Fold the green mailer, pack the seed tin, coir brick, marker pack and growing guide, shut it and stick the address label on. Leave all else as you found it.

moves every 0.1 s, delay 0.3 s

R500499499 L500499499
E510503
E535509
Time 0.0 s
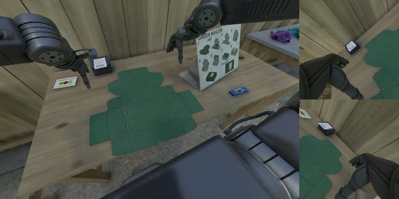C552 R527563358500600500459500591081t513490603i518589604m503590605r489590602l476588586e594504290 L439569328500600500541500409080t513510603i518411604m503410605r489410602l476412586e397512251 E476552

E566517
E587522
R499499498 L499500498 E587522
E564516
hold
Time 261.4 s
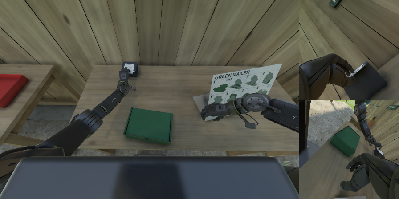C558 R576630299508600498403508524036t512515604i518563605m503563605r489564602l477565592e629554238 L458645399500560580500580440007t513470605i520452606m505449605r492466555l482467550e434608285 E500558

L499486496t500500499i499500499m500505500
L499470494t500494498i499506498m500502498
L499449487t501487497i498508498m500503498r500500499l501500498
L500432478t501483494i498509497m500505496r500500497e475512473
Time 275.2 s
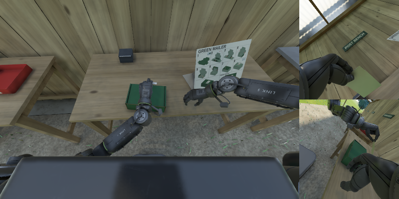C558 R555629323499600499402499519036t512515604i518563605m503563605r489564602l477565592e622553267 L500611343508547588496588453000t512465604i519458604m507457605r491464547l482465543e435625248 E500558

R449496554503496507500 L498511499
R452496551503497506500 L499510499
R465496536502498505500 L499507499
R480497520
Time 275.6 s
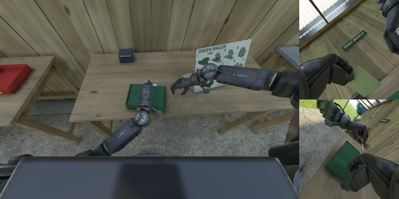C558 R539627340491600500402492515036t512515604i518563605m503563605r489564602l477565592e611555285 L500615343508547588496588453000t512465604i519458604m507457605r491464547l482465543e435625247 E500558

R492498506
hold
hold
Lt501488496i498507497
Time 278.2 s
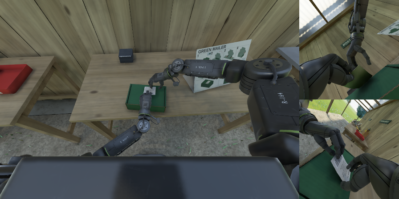C558 R508633353491600501401491513036t512515604i518563605m503563605r489564602l477565592e583560305 L499634339508547588496588453000t512466604i519457605m503459604r491464547l482465543e434626244 E500558

R498521499 Lt500488496m500507496
R500517499 Lm499509495
R500511499
R500505499
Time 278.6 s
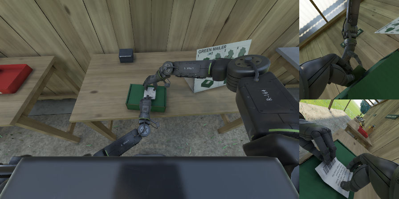C558 R501639353497600500401497513036t512515604i518563605m503563605r489564602l477565592e574561308 L499640337508547588496588453000t513466604i519457605m505458604r491464547l482465543e434626243 E500558

hold
hold
L500497500t499490496i499504498m497508495
L500496500t500496499i500501500m499502499
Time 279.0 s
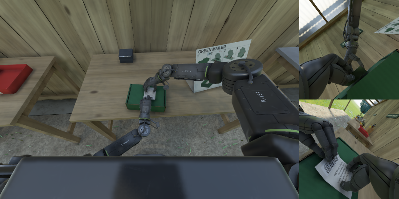C558 R500642354498600500401498513036t513515604i518563605m503563605r489564602l477565592e572564309 L499640337508547588496588453000t513466604i519458604m507458604r491464547l482465543e434626244 E500558

Lt500501500i500499500m501500500
Rt499501501 L499497500t501502500i500499500m502499500
Lt500502500i500498500m501498500
Lt500502500i500497500m501497500
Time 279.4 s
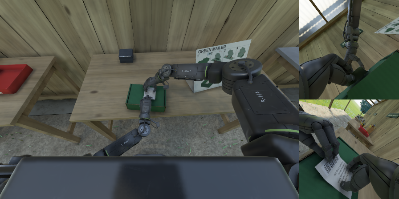C558 R500642354498600500401498513036t513515604i518564605m503563605r489564602l477565592e572564309 L499639337508547588496588453000t512467604i519457604m504458604r491464547l482465543e434626244 E500558

Lt500505500i500494500m501492500r500501501l500500501
L500500499t499510499i500490500m500489500r500500503l501502502
Lt499510499i501491501r500502505l500501504
Lt499509499m499494501r500501503l500501503
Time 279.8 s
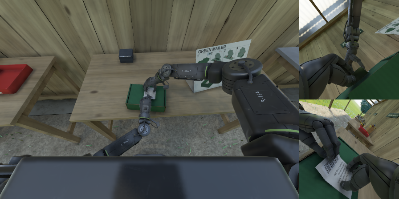C558 R500642354498600500401498513035t513515605i518563605m503563605r489564602l477565592e572564309 L499639337508547588496588453000t513469605i519456604m506456605r491464547l482465543e434626244 E500558

Rt499500500 Lm499498501r500502503
Lt499503500i500499500r500501503l500500503
Lm499500500
L499499497t499501500
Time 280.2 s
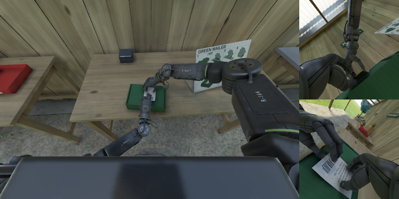C558 R500642354498600500401498513035t513516605i518563605m503563605r489564602l477565592e572564309 L499639337508547588496588453022t513480604i520446605m507445605r491465551l482467546e434626244 E500558

Rt498500500 L499499490t499500500r500500502
L498499482t499499500l501500501
L498499475t499498500
L494498470t499498500
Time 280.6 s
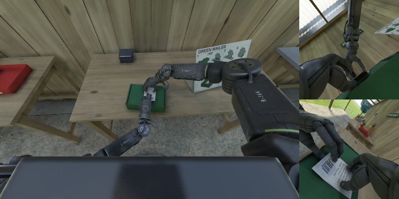C558 R500642354498600500401498513036t513515605i518563605m503563605r489564602l477565592e572564309 L499639337508547588496588453024t513482604i520445605m506444605r492466554l482467549e434626244 E500558

L478494470t500497501
R501503500t497499500 L460488470
R501496500t496499500 L444481476
R500490497 L436477484
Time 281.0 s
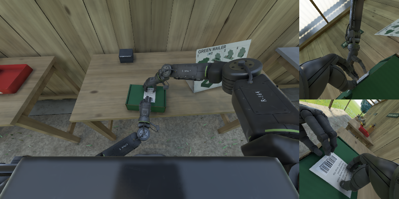C558 R500642354498600500401498513035t514516604i518563605m503563605r489564602l477565592e572564309 L498638331508547588496588453022t512480604i520445605m505444605r492467556l482467550e432626240 E500558

R499489484 L433474494e438471490
R498492471t501499500 L432472500
R498503471t502500500 L432470503
R499511481 L436471504
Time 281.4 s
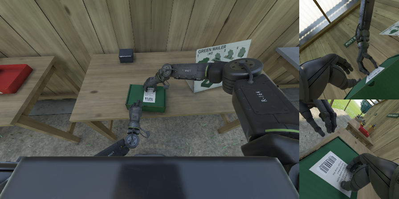C558 R501641354498600500401498513035t511516604i518563605m503563605r489564602l477565592e573564309 L483634322508547588496588453020t512478605i520445605m505444605r492467556l482467550e417621231 E500558

R500513492 L454478503
R500508497t501500500 L474488502
R501496499 L491495501
R501490496
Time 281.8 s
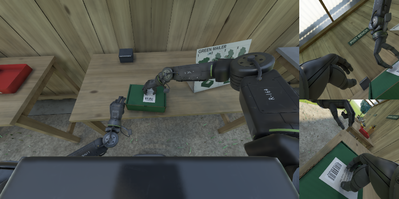C558 R500640347497600501401497513036t512515604i518563605m503563605r489564602l477565592e576559308 L464626323508547588496588453020t512478605i520445605m505444605r492467556l482467550e397608230 E500558

R500488484
R498492472
R498503472
R498512481
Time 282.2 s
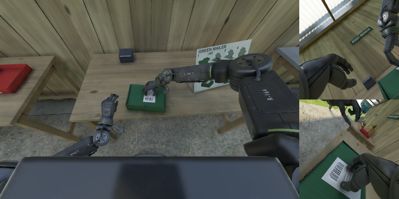C558 R500641345498600500401498512036t512515604i518563605m503563605r489564602l477565592e576559308 L455622323508547588496588453020t512478605i520445605m505444605r492467556l482467550e392604229 E500558

R500513492
R502506497
R511483497
R523465493
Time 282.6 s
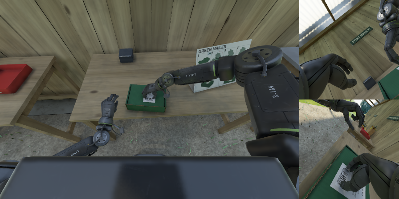C558 R499641339497600501401497513036t513515604i518563605m503563605r489564602l477565592e577555309 L455621324508547588496588453020t512478605i520445605m505444605r492467556l482467550e392604230 E500558

R542456489
R559460483
R570467480
R575471479
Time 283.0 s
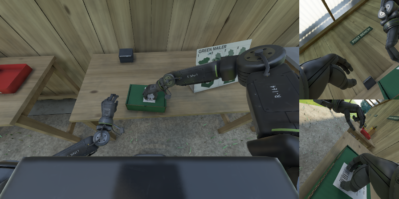C558 R502638337498600500401497513035t513516604i518563605m503563605r489564602l477565592e580552307 L455622323508547588496588453020t512478605i520445605m505444605r492467556l482467550e392604229 E500558

R576472479
R572474479
R552481484
R529489490
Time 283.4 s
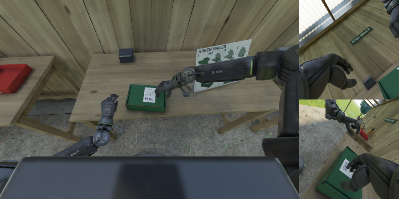C558 R521626332497600501401497513036t513515604i518563605m503563605r489564602l477565592e599544297 L455621323508547588496588453020t512478605i520445605m505444605r492467556l482467550e392604229 E500558

hold
hold
hold
hold
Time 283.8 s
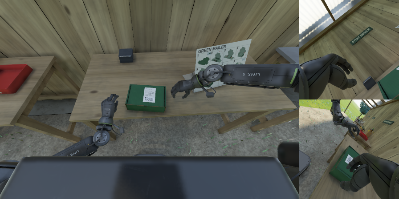C558 R540620327497600501401497513036t513515604i518563605m503563605r489564602l477565592e613543282 L455621324508547588496588453020t512478605i520445605m505444605r492467556l482467550e391604230 E500558

hold
hold
R501499498 L500500498
L500500498
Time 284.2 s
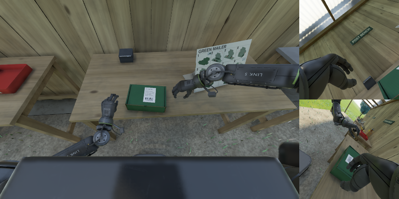C558 R541619327497600500401497513036t513515604i518563605m503563605r489564602l477565592e614543281 L455622324508547588496588453020t512478605i520445605m505444605r492467556l482467550e392604229 E500558

hold
hold
hold
hold
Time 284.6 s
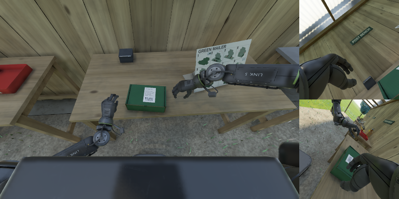C558 R541619327497600500401497513036t513515604i518563605m503563605r489564602l477565592e614543281 L455622323508547588496588453020t512478605i520445605m505444605r492467556l482467550e392604229 E500558

hold
hold
hold
hold
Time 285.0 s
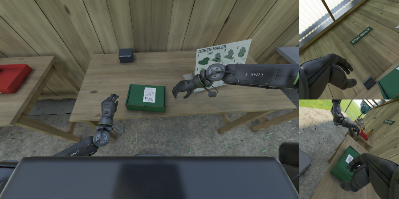C558 R541619327497600500401497513036t513515604i518563605m503563605r489564602l477565592e614543281 L455622323508547588496588453020t512478605i520445605m505444605r492467556l482467550e392604229 E500558

done
